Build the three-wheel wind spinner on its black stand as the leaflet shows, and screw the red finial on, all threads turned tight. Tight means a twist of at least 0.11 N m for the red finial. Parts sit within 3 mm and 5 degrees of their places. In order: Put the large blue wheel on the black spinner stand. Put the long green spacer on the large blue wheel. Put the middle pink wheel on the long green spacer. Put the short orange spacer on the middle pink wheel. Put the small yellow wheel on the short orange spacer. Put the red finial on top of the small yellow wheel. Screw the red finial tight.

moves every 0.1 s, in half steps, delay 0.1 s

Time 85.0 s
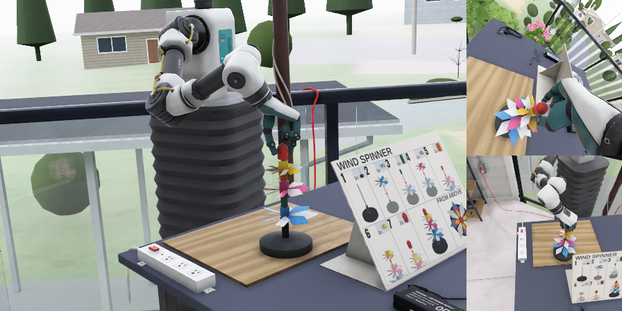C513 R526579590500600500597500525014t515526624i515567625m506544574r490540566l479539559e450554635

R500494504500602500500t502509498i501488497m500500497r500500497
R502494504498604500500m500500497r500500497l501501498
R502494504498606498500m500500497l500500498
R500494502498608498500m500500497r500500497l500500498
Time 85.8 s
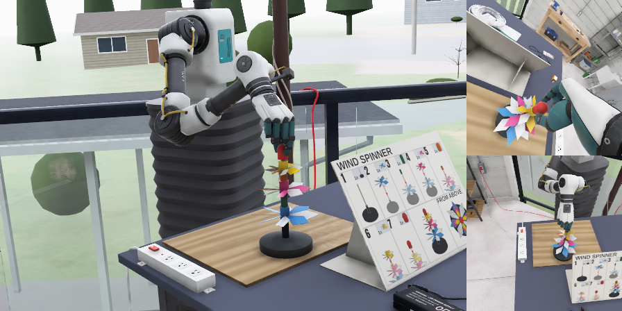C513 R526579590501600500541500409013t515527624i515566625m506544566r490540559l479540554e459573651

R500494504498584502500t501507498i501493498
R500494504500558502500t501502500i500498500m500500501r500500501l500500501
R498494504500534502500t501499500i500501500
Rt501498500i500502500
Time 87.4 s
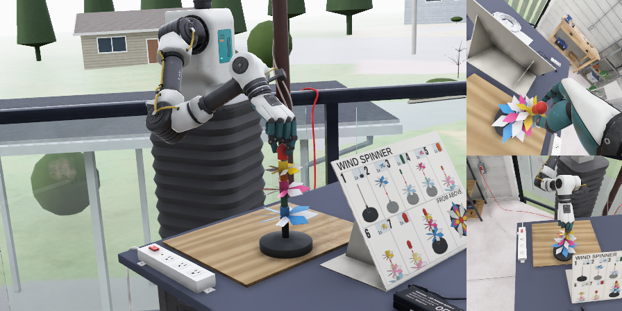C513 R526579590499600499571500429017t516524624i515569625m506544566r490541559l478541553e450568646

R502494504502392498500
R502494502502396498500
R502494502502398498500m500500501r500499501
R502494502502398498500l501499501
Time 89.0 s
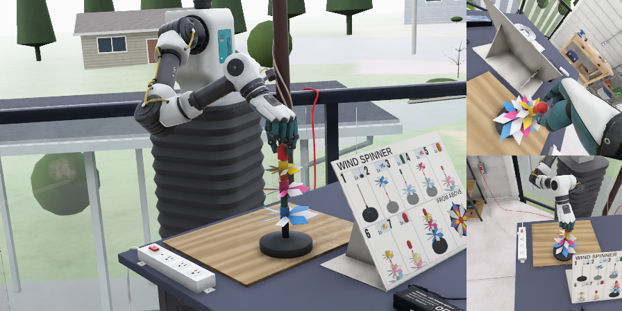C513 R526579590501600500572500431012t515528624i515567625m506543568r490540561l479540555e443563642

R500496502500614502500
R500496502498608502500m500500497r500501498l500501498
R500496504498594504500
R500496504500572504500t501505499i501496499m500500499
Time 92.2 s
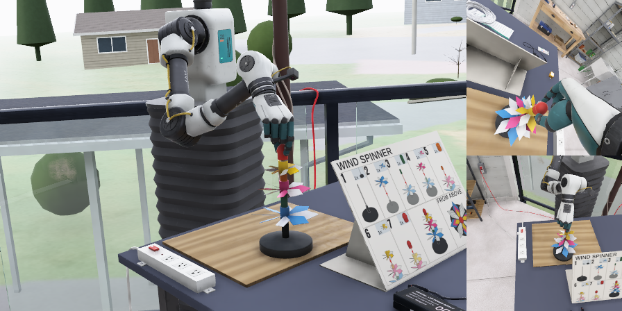C513 R526579590501600501531500405013t515527624i516566625m507543566r490541558l479540553e459573651

R500494504498584502500t502507499i501494499m500500499
R500494504498556502500t501502500i500498500m500500501l500500501
R500494504500530502500t500499500i500501500r500500501
R498496504500514502500t500498500i500501500
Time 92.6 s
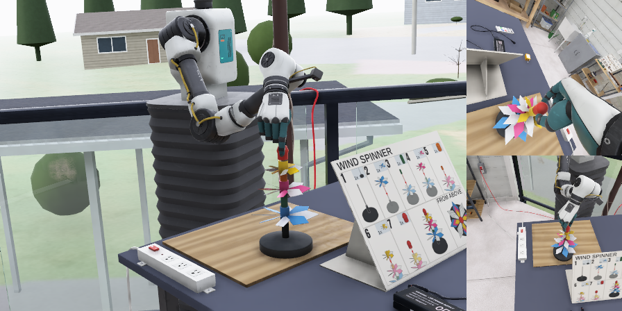C513 R526579590500600500482500402014t514526624i515567625m507543565r490541557l478541552e480575659

hold
R500496504
hold
hold
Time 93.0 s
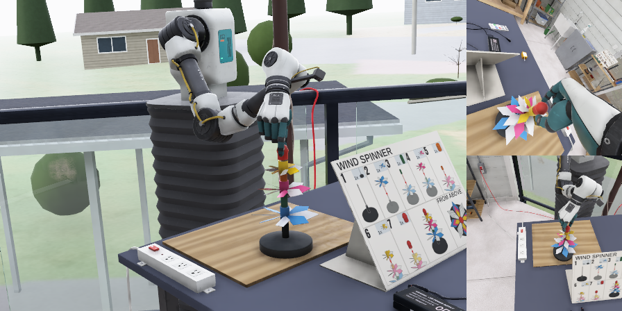C513 R526579590500600500478500402016t514524624i515568625m507543566r490541558l478541553e482575659

R500496502500480500500i500500499
R500496502500452500500
R498496502500422500500i500499499
R496496502500400498500
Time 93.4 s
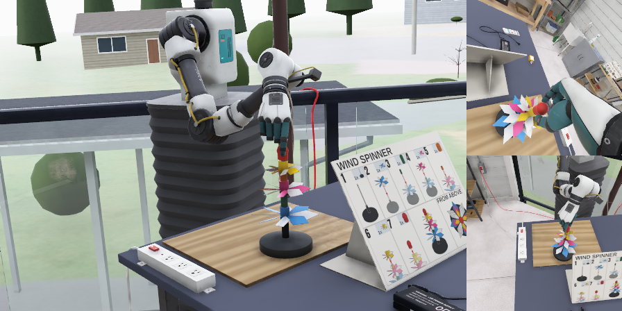C513 R526579590499600500498500400017t514524624i515568624m507543566r490541558l478541553e478575658

R498496502500388498500
R498496504500384498500
R500494506500386500500i500500501
R502494506502388498500
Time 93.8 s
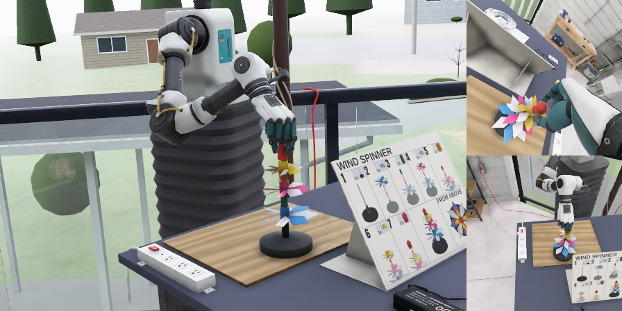C513 R526579589499600499566500425017t515524624i515568624m507543566r490541558l478541553e452569647

R502494506502392498500
R502494502502396498500i500498500
R502494502502398498500
R502496502502396498500i501497499
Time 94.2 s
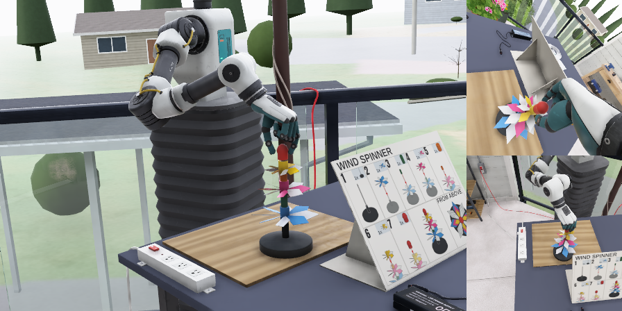C513 R526579590499600499599501488017t515524624i515569625m507543566r490541558l478541553e441556638

R500496502500402498500t500504500i500499500m499500509r500499508l501498507
R502494504500428498500t501504499i501496499m500500508r500499507l501498506
R500494504t501508498i501492498m500501504r500500503l500500503
R498496504500524500500t501510497i501489497m500500497r500500497l500500497
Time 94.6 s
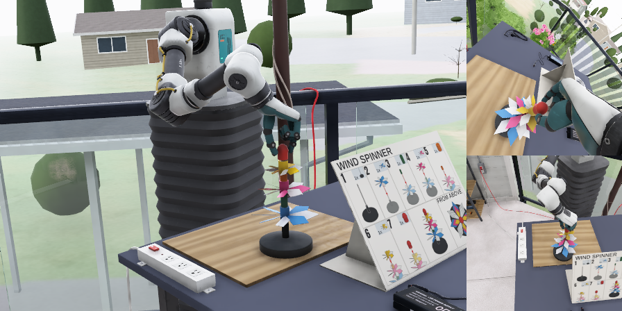C513 R526579590500600500590500543014t515526624i516567625m506543573r490540565l479539559e456553635

R496496504500572500500i501491498l501500497
R496494504500596500500m500500497r500500497l501501498
R498494504500602500500t501509498i501491498m500500497r499500497l501501498
R500496504498602500500i501490498m500500497l500500498
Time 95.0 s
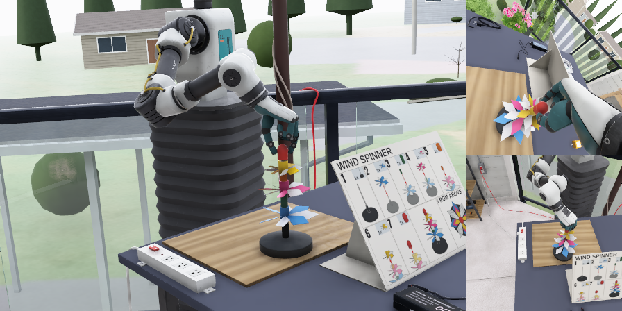C513 R526579590499600500600501499012t514528623i516567625m506543569r491540561l479540555e445554636

R502496504498604498500m500500497r500501497l500500498
R502494504498606498500
R500494502500610500500t502508498m500501497r500501498l500501498
R500496502500616500500
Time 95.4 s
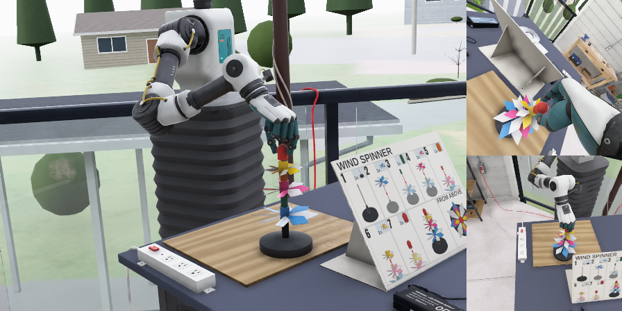C513 R526579590500600500576500435013t514528624i516567625m506543565r490541558l479540553e442561642

R502496502498616502500
R500494504498612502500t501509498m500501499r500501499l500501499
R500494504500600502500
R500494504500580502500t501506499i500495499
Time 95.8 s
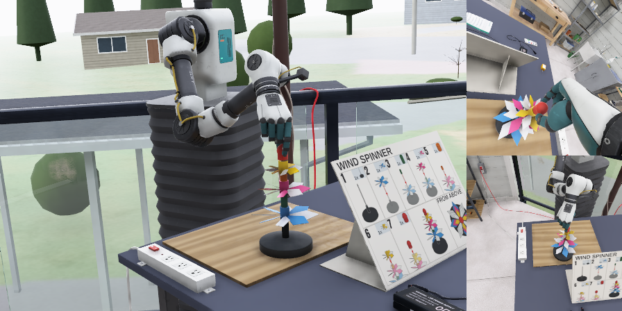C513 R526579590501600500511500401014t515527624i516566625m506545563r490542556l478541551e468575655

R500494504498552502500t501501500i500499500m500499500r500499500l500499500
R498494504498516502500t501498500i500502500r500499501l500499501
R498496504500472502500
R498496502500434502500
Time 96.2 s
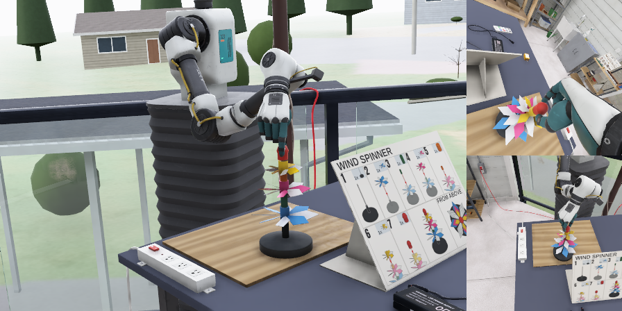C513 R526579590500600500484500401016t515525624i515568625m506544563r490541557l478541552e480575659

R498496502500406500500
R498496502500392500500
R500496504500386500500
R500496506500384500500
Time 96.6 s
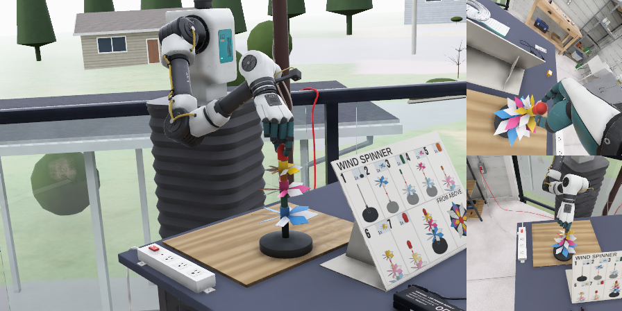C513 R526579589499600499545500411017t515524624i515568625m506544563r490541557l478541552e462574652

R502496506502386498500i500501500m500500502r500500501
R502494506502390498500l501500501
R502494504502396498500
R502494502502396498500
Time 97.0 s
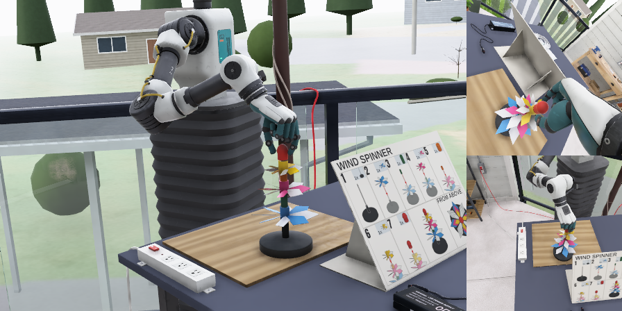C513 R526579590498600499594501466018t515524624i515570625m506544565r490541558l478540553e441559640

R502494500502398498500
R502496502502398498500t500501500i500501500m500499506r500499505l500499504
R502496504500418498500i500498500m500499509r500499508l500499507
R502496504500450498500t500505499i500494499m500500506r500500505l500499504
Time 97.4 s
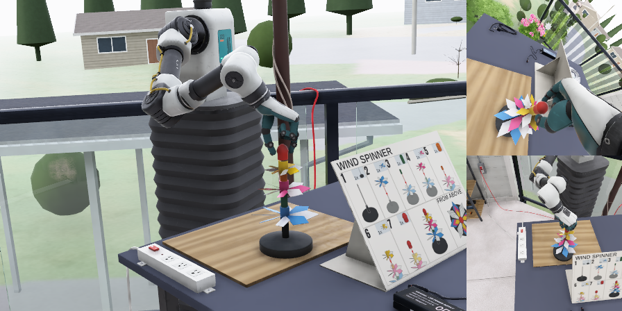C513 R526579590500600500594500533017t515525624i515570625m506543568r491540561l479540555e451554635

R498496502500508500500t500510498i501489498m500501499r499501499l500501499
R498496502500560500500i501490498m500500497r500500497l501501497
R496494504500594500500t500511498m500500497r500500497
R498494504500600500500t501510498i501491498m500500497r500500497l501501498
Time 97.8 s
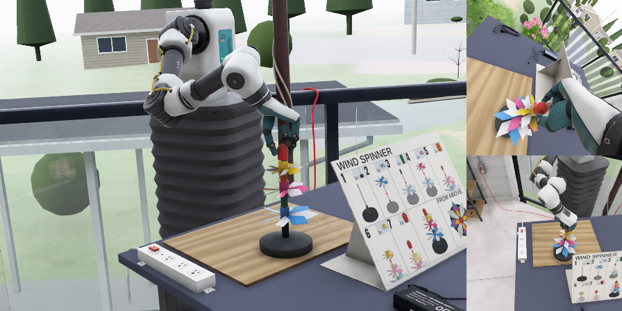C513 R526579590500600500598500521013t515527624i516566625m507543570r490540562l479540556e451554635

R500496504500600500500m500500497l500500498
R502496504498604500500t502508498i501489497m500500497r500500497l500500498
R502496504498606500500
R500496502498608498500m500500497r500501498l500501498
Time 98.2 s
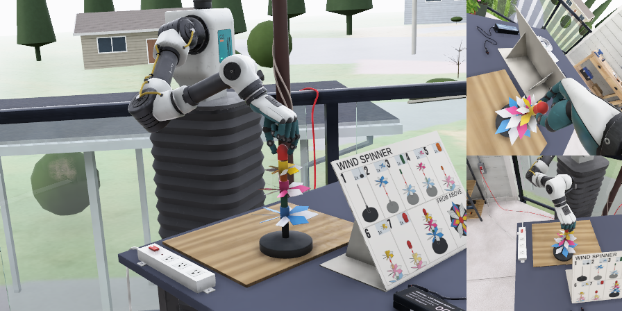C513 R526579590499600500589501454012t515528624i515567625m507543566r490540559l479540553e440557639

R500496502498612500500
R500494502500616500500
R502496504500616502500m500501499r499501499l500501499
R500496504500602502500
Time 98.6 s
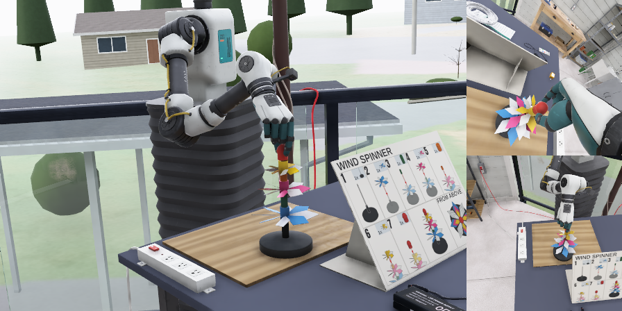C513 R526579590501600500533500406013t515527624i515566625m507543563r490541557l478541552e458573651

R500494504500586502500t501508498i501494498r500501499
R500494504500558502500t501503500i500498500r501500500l500499500
R500494504498534504500t501499500i500501500m500499501
Rt501498500i500502500r500499501
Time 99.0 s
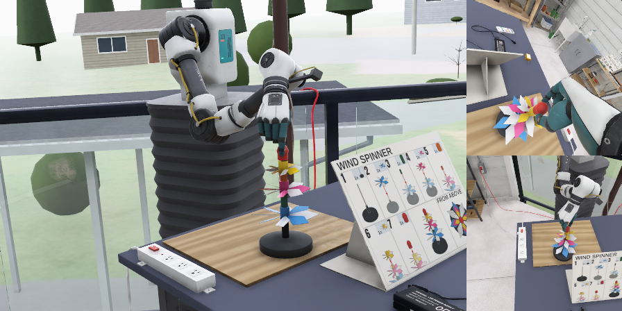C513 R526579590501600500482500402015t515526624i515567625m507544563r490542557l478542551e479575659

R500496504500504502500
hold
hold
hold
R498496502500470500500
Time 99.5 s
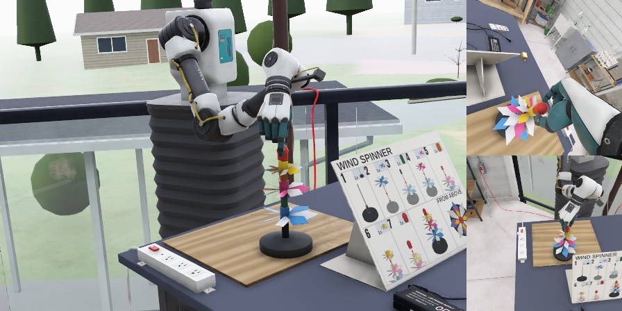C513 R526579590500600500479500402017t516525624i515569625m507543564r490541557l478541551e482575659

R498496502500438500500
R496496502500410500500l501500501
R498496502500394498500m500500503r500500502
R498496504500386498500l500500501
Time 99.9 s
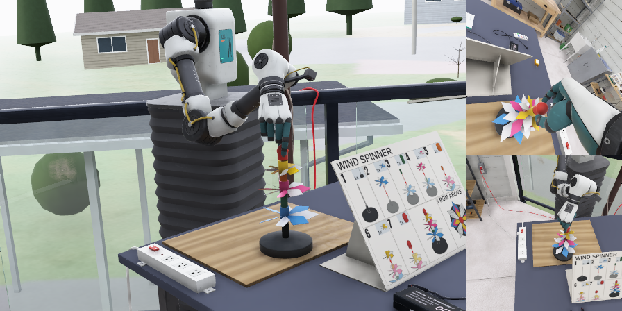C513 R526579590499600500513500401017t516524624i515569625m507543564r490541557l478541552e471575656

R500496506500384500500l500500502
R502494506502386500500r500500501
R502494506502390498500t499500500i500501500m500500503r500500502l501499502
R502494504502394498500l501499502
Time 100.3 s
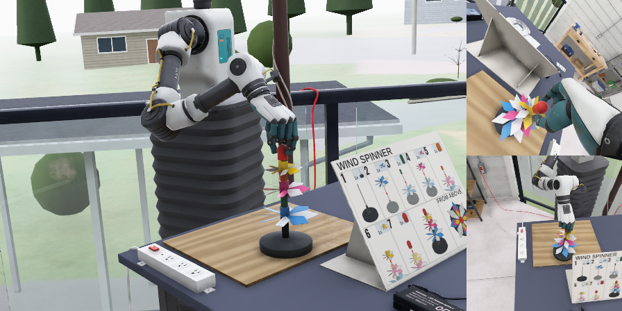C513 R526579590498600499579501438017t516524624i515569625m507543567r490541559l478541554e445564643

R502494502502398498500r500500502l500499501
R502494500502398498500r500499501l500500501
R502496500502398498500t500499500m500500501r500499502l500500501
R502496502502410498500t500504500i500497500m500500505r500499504l500499504
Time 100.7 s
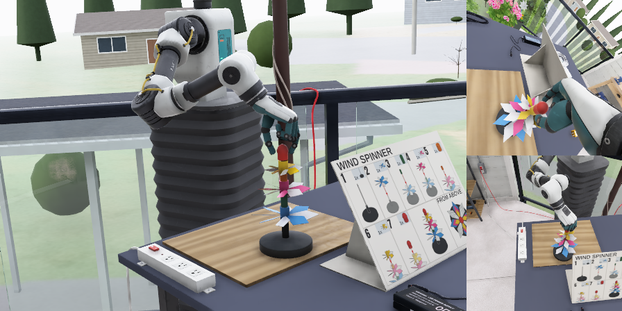C513 R526579590499600499600501503018t515524624i515570625m507543569r490541562l478540555e445555636

R502496506500440498500
R500496504500490500500i500497500
R498496504500546500500t500501500i500499500
R496496502500584500500t501505499i501496499m500500499r500501499l501500499
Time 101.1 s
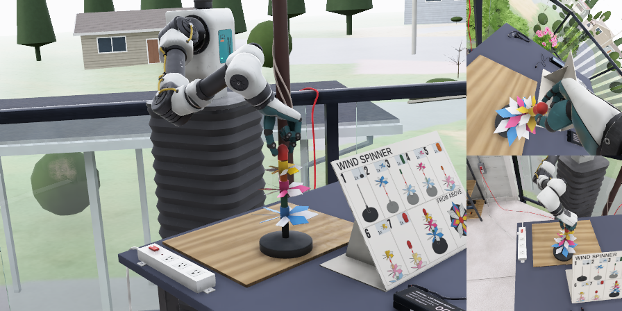C513 R526579590500600500590500543015t515526624i515568625m507543574r491540566l478539559e457553635

R496496504498598500500t501510498i501491498m500500497r500500497l501500497
R500496504498600500500i501490498
R502496504500602498500t501509498i501488497m500500497r500500497l501500497
R502496504500604498500m500500497r500500497
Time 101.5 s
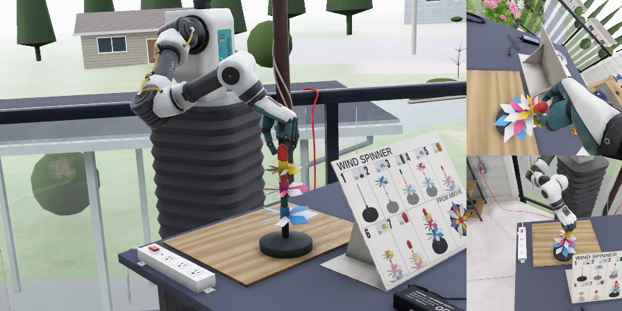C513 R526579590499600500599501483012t515528624i515568625m507543572r491540563l479539557e442555637

R502496504498608500500m500500497l500500498
R502496502498612500500m500500497r499500497l500500498
R500494502498614500500m500500497l500500498
R500496502500616500500i501490498m500500497r500501497l500501498
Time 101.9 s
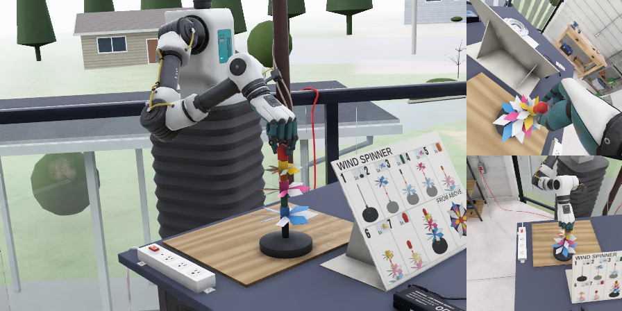C513 R526579590500600500563500423012t515528624i515567625m507543568r491540560l479539554e450568646

R500496504500606502500
R500494504500592504500i501492498m500500498r500501499
R500494504498566504500t501504499i501496499m500500499
R500494504498540502500t500499500i500500499m500500501r500499501l500499501
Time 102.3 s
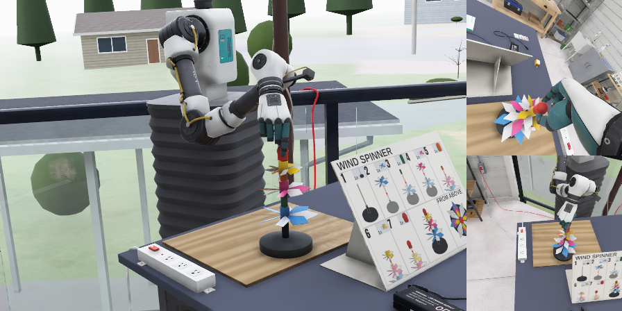C513 R526579590501600500498500400013t515527624i515566625m507543565r490541557l479540552e475576657

R500494502500498502500t501497500i500502500
R498496502500456502500t501498500i500502500
R498496502500420500500
R498498504500398500500i500500499
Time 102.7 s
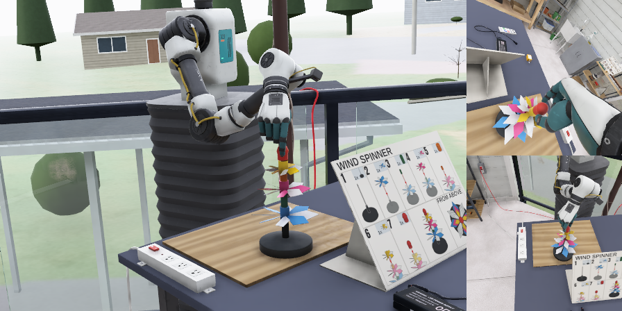C513 R526579590500600500493500400017t515524624i515568625m507543566r491540558l478539553e477575658

R498496504500388500500i500499500
R500496504500384500500
R500496506502386500500
R502496506502386500500t500499500i500501500m500500503r500500502l500500502
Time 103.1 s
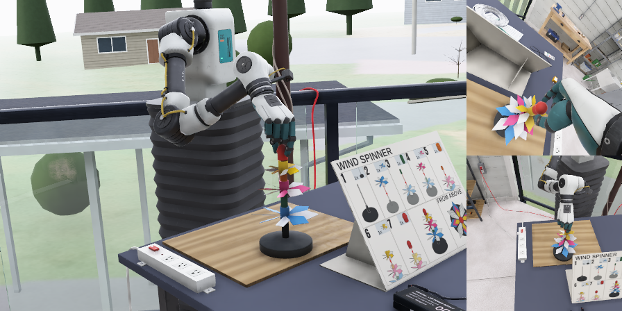C513 R526579589499600499560500420017t515524624i515568625m507543566r491540558l478539553e452569647

R502496506502392498500
R502494504502396496500
R502494502502398498500r500500501
R502494500502396498500
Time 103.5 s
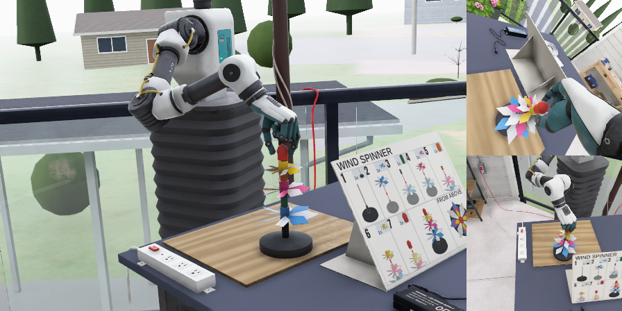C513 R526579590499600499598501481018t515523624i515570625m507543569r491540560l478539555e441556638

R502496502502402498500t500505500i500501500m499500506r499501505l501500505
R502496504500432498500t500504500i500497500m499500505l501500504
R500496506500472500500t500508499i501493499m500500501r500501501l500501501
R498496504500530500500t500510498i501489498m500500497r500500497l501500497
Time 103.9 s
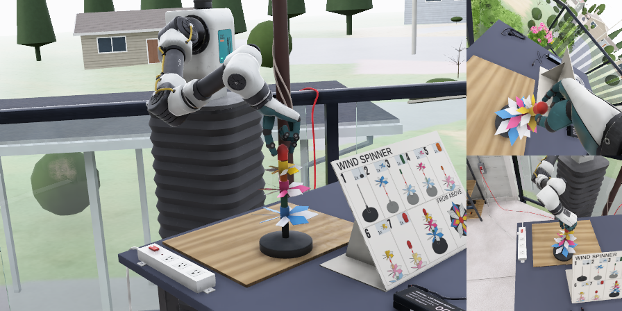C513 R526579590500600500591500541015t515526624i515570625m506543573r490540565l479539559e456553635

R498496504500574500500r500500497l501500497
R498496504500598500500t501511497i501490498m500500497r500500497l501501498
R498494504500602500500m500500497r500500497l500500498
R500494504500602498500m500500497l500500498
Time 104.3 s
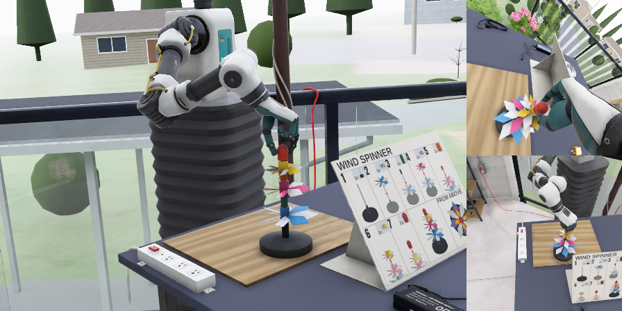C513 R526579590499600500600501506012t514528624i516567625m506543570r490540562l479540556e445554636

R502496504498604498500t502509498i501488497m500500497r500501497l500500498
R502496504498606500500
R502496502498610500500i501489497m500500497r500501498l500501498
R502496502500614500500
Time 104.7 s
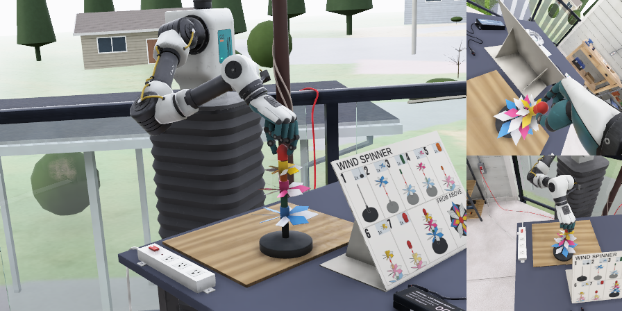C513 R526579590500600500580500440012t515528624i515567625m506543566r490541558l479540553e443562642

R500494502500618502500m500501498r500501498
R500494504500612502500
R500494504498598504500t501511497m500502499r499501499l500501499
R500494504498576502500t501506499i501495499m500501500
